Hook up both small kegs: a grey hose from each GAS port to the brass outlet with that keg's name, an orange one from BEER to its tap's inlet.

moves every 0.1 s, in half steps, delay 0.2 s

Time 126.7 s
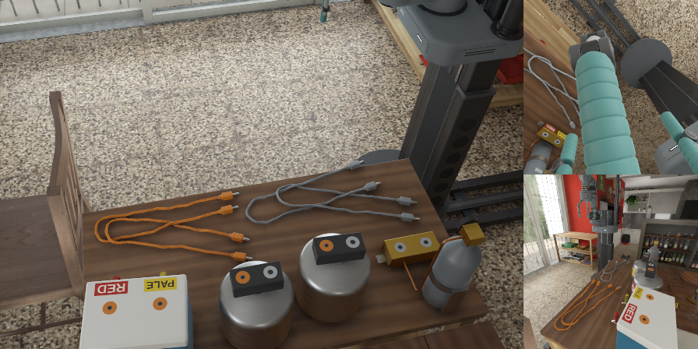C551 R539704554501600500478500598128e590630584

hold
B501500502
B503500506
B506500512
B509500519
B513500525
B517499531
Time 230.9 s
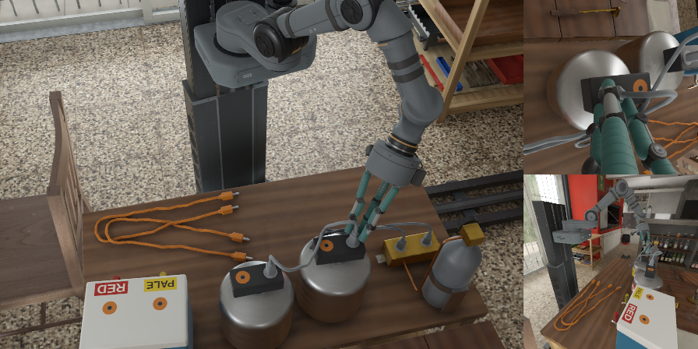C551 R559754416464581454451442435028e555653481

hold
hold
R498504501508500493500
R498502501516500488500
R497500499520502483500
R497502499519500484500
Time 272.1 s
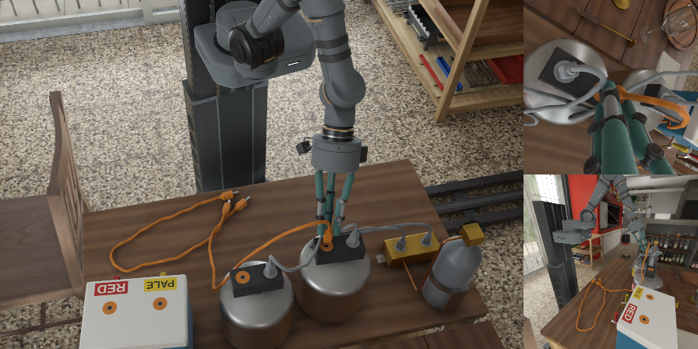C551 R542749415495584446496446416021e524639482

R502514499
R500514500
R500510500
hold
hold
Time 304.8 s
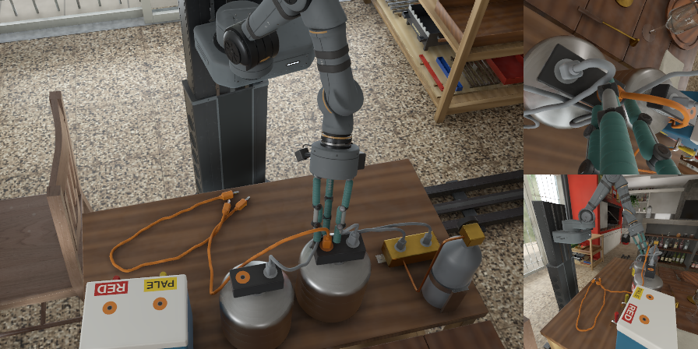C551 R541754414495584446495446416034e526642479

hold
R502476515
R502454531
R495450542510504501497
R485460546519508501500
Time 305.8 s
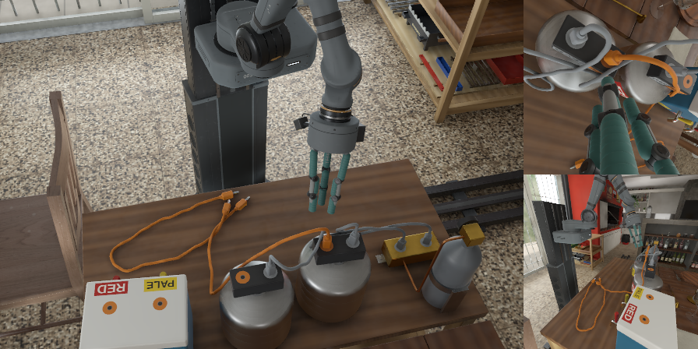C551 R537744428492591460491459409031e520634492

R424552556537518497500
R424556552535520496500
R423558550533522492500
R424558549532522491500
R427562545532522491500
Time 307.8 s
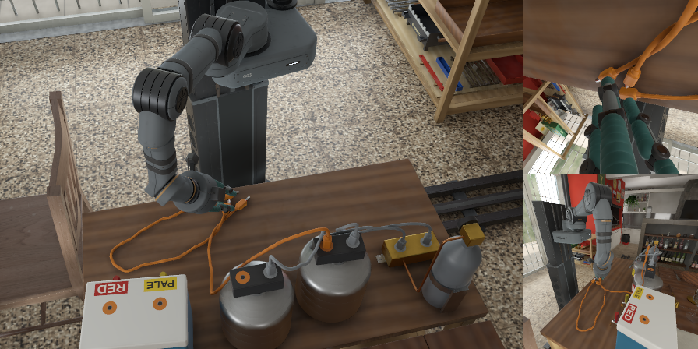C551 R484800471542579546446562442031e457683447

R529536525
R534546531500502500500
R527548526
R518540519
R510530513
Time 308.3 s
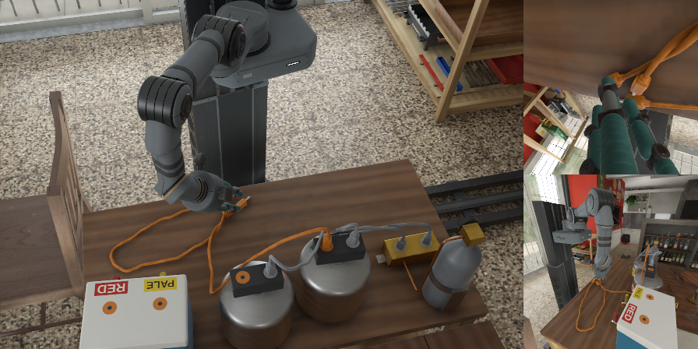C551 R489806475542579545446561443031e459688445

R507518508
R503510501498500501469
hold
R501500502
hold
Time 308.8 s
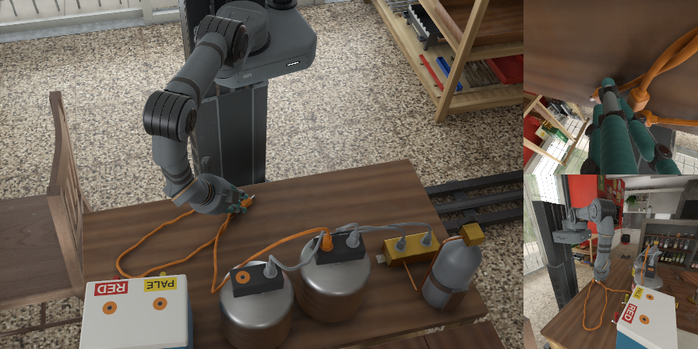C551 R492812478542579544445561443027e460695443

hold
hold
hold
R500504500
hold
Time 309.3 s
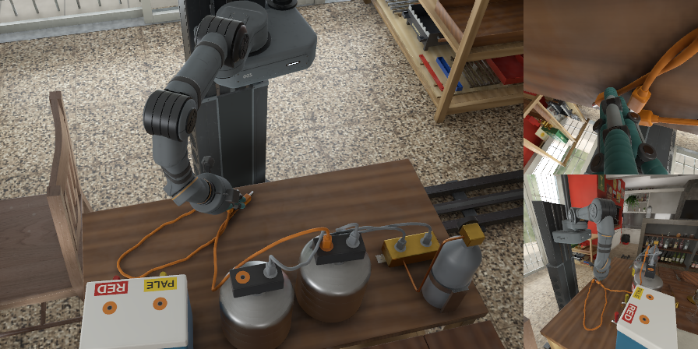C551 R492812478542579544445561443003e460695443

hold
R500490500
R501478502499498498531
R507474508499492498500
R511478515502488499500
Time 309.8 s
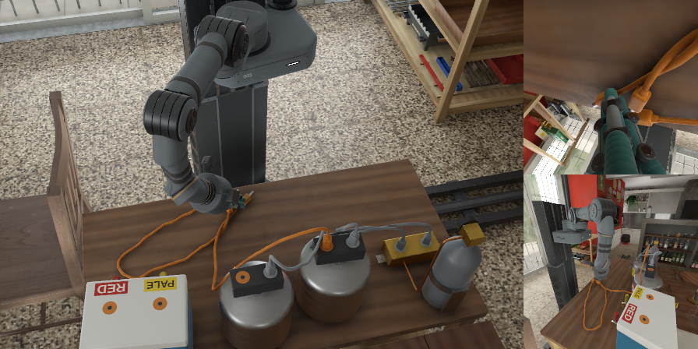C551 R492812478542579544445561443002e460694443

R516486519502490499500
R516492519
R510498513500500500500
R503502505
hold
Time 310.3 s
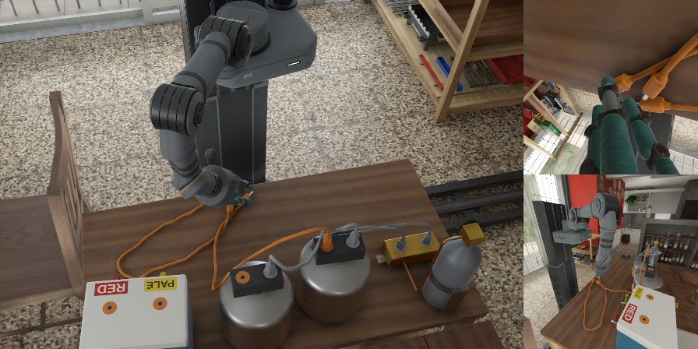C551 R495807482540579547450562439033e464689443

hold
hold
hold
R499514498
R498526497501502502500
R497526499
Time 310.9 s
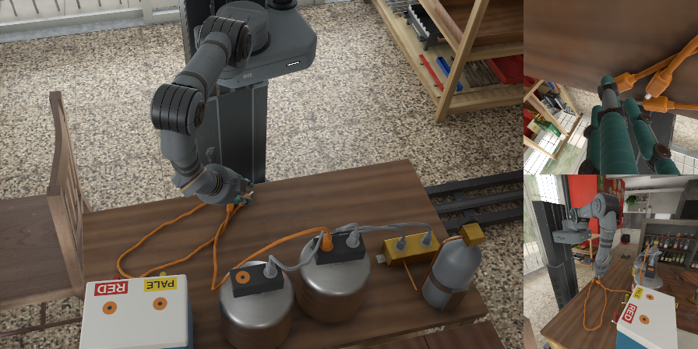C551 R495807483540579547450561439033e465690443

R497520499
R500512500500500500500
R500504500500500500467
R501500502
hold
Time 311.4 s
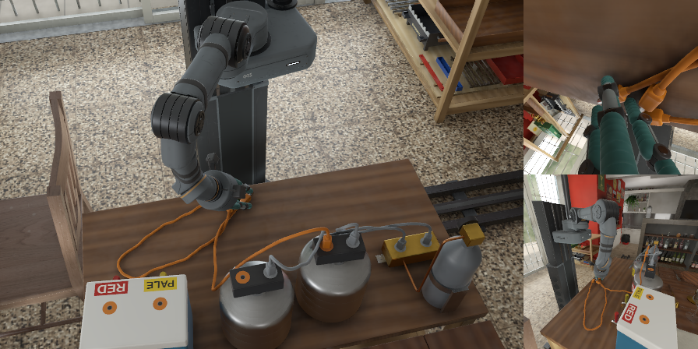C551 R495813482540579547449562440033e464695442

hold
hold
hold
hold
hold
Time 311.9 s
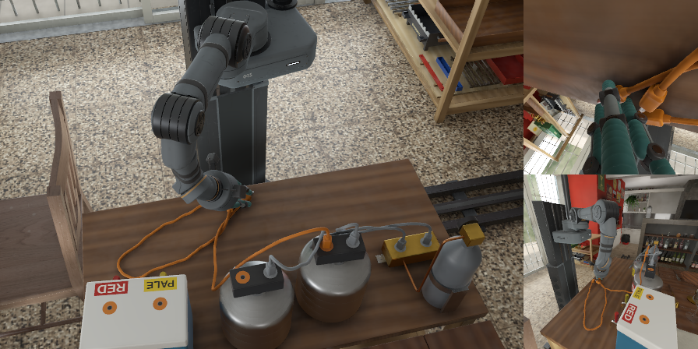C551 R495813483540579547449562440022e464695442

R496480500501498513500
R490456499503494528500
R483434494500492535500
R472418488498490536500
R460408484497490534500
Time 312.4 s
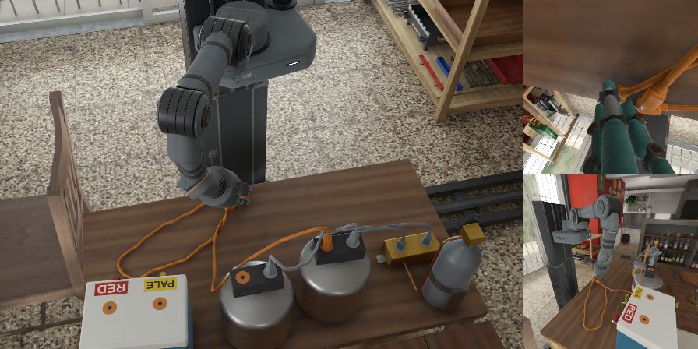C551 R494808482531582548444557439021e470688442

R453406479494488534500
R452408473490488531500
R452410466486488531500
R450414458483486531500
R447418450481486527500
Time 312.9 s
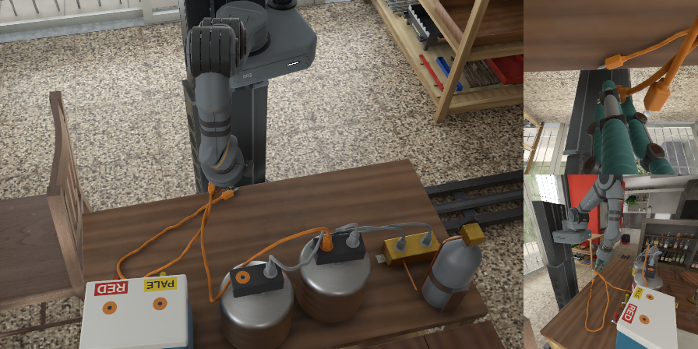C551 R484784477501590543436534431021e483659453

R448422440478488527500
R451428432476488526500
R455434424474488522500
R458440416471490522500
R458448409470492520500
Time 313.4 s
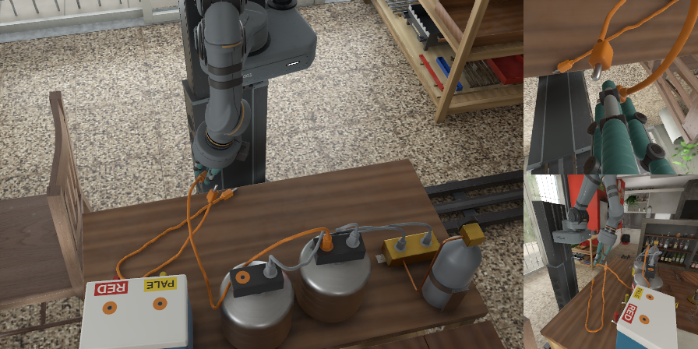C551 R470763463475594524440504420021e486641472

R463454401469492518500
R468462398469492518500
R472468393466494518500
R478476392465494516500
R484482389464494514500
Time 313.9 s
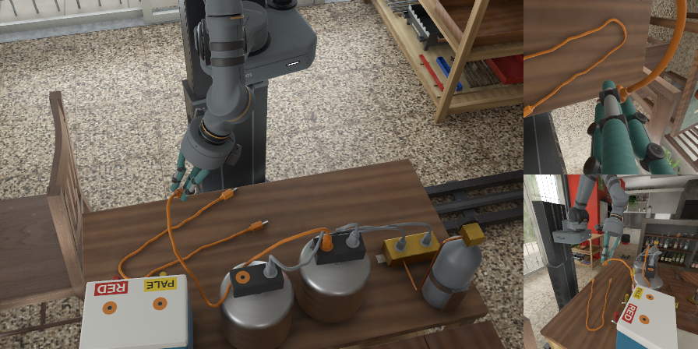C551 R460750439459591496448473419021e486637479

R487488387463496512500
R490494388463498512500
R493500386463498512500
R497508388463498512500
R500518393464498510500
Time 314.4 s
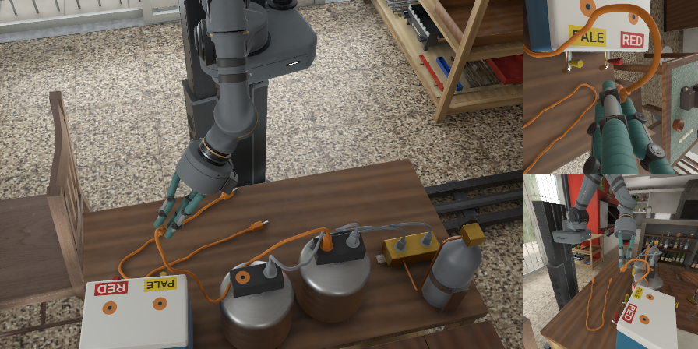C551 R456746410448580468456444430021e488642471

R501528407464500510500
R502534432464502510500
R501534458466500509500
R502522480477498504500
hold
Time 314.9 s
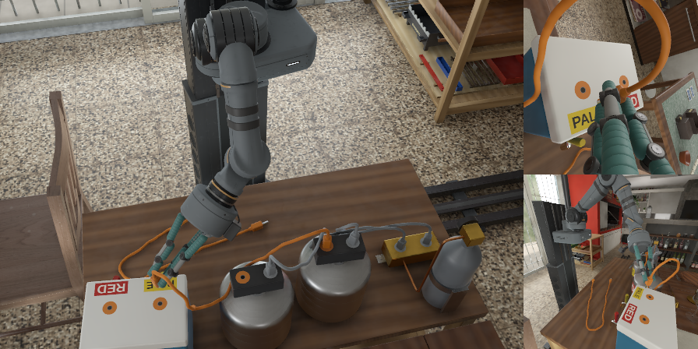C551 R455752385441561447462421452021e492658457

R500500500497500499500
hold
hold
hold
hold
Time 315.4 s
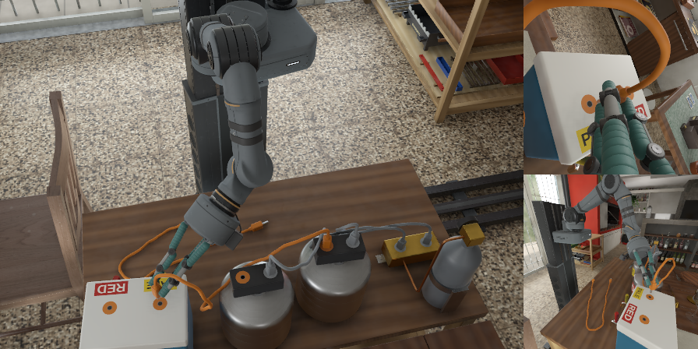C551 R456755382440553440464415461021e492664455

hold
R499512498
R499524498
R499526498
R500520500
R500514500
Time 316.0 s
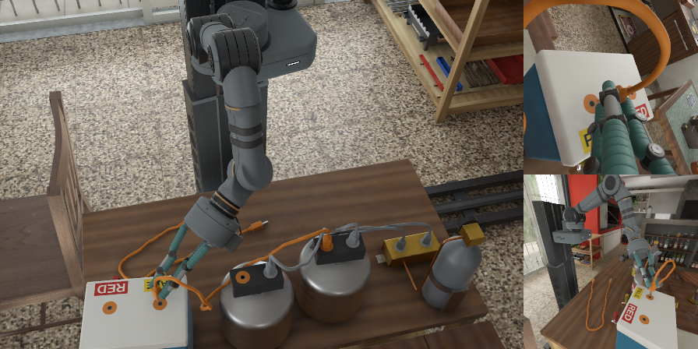C551 R456757382440553440464415461021e493666453

R500512500
R500510500
R500506500
R500506500
hold
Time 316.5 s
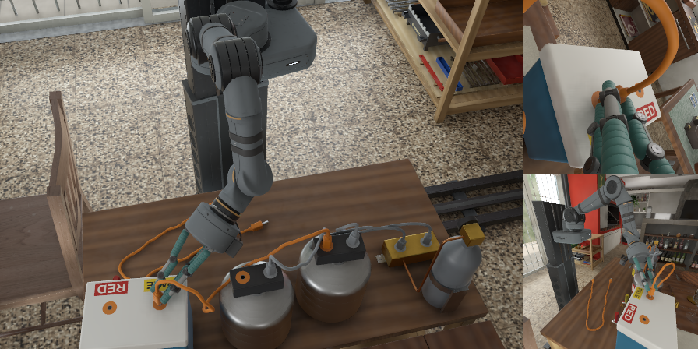C551 R456761382440553440464415461021e493669452

hold
R499504503510500489500
R500504504518500480500
R503504505519500477500
R504502507518500480500
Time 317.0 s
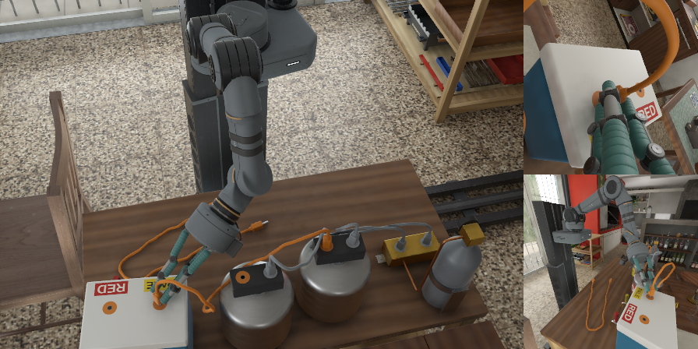C551 R455761382441556441462417460021e492668452

R507504508519500484500
R506504506519500484500
R506504506519500484500
R504504507519500482500
R504502507518500483500
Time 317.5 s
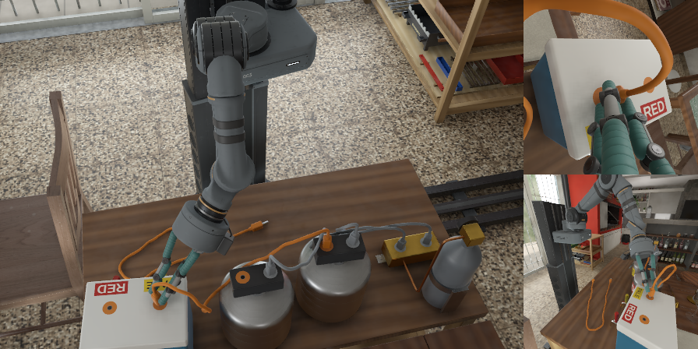C551 R455761382452573452449432448021e487660454

R504502507518500483500
R504502507518500483500
R504502507518500483500
R504502507518500483500
R504504507517500485500
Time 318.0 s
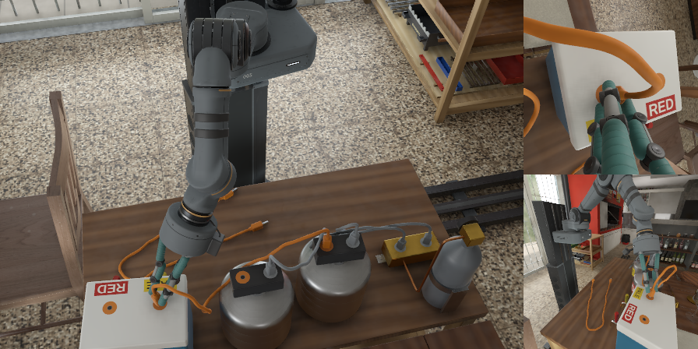C551 R455761381464586464439449439021e483658453

R507504508512500488500
hold
R507506508503500498500
hold
hold
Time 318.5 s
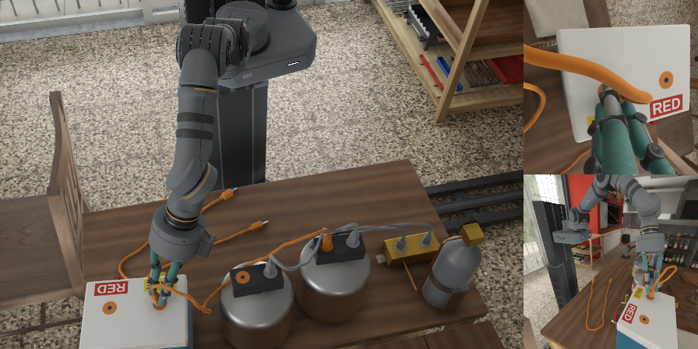C551 R455760381473592473435462434021e479661452

hold
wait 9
R503510505498500504500
R501516502493500509500
R500522500
R496526498
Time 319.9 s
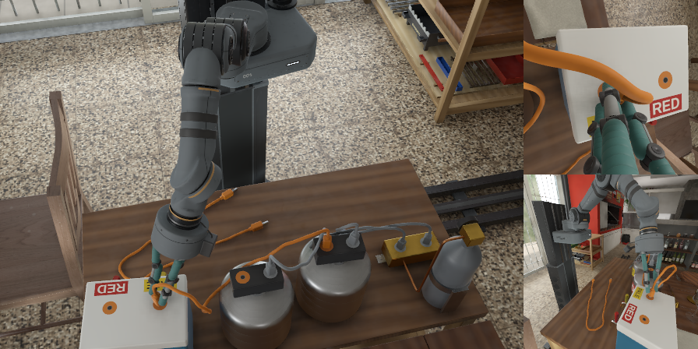C551 R455761382470590470436457436021e480660452

R496526498
hold
hold
hold
hold
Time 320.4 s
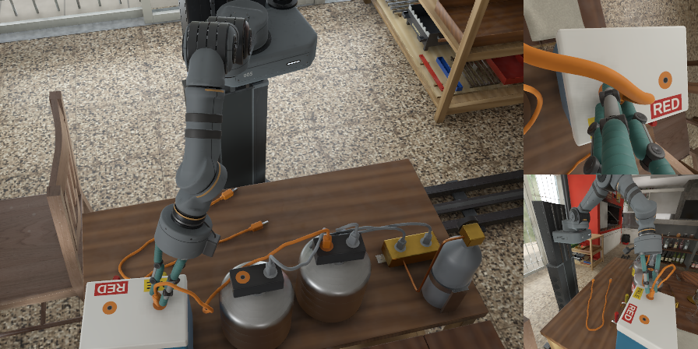C551 R455761382469590468437456436021e481661452

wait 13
R496522498502502499500
R497514499498502504500
R500506500495500508500
R499512498
R496518498
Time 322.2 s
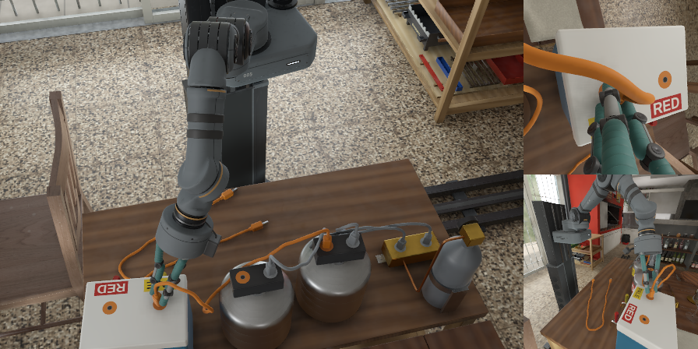C551 R455761382467589467437454437021e482660452

R494526497501500497500
R492532495
R494534494
R494534494
hold
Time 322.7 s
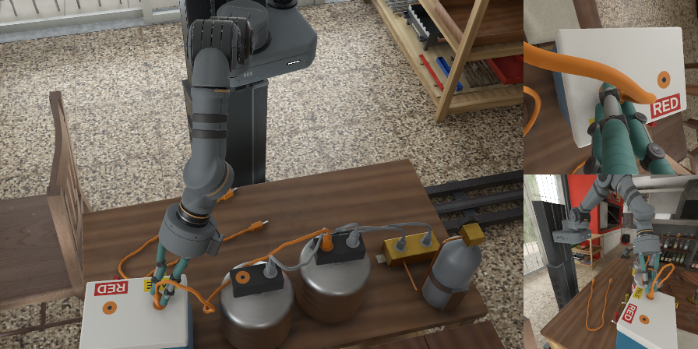C551 R456762382465587465439451438021e483660452

R495524496
R496516498
R497506499502500499500
R500498500500500500500
R501494502
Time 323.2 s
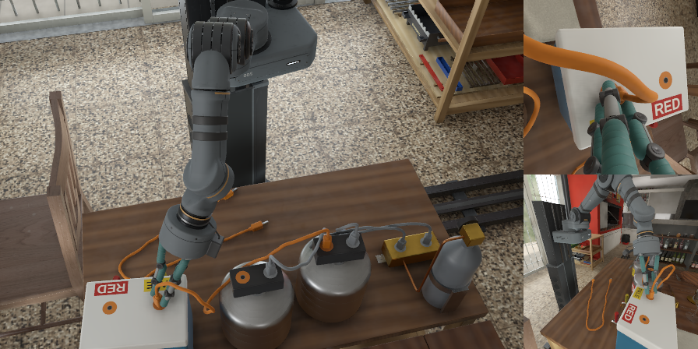C551 R456763382465587465439451438021e483660452

R501492502
hold
hold
hold
hold
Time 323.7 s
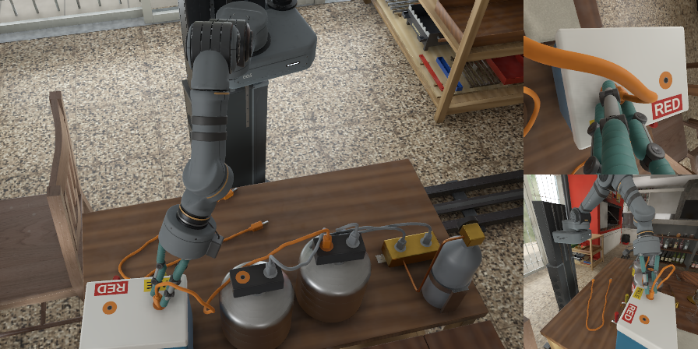C551 R456763382466587465439451438021e483659452

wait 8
R501496502498500501513
R500500500500500500500
hold
hold
hold
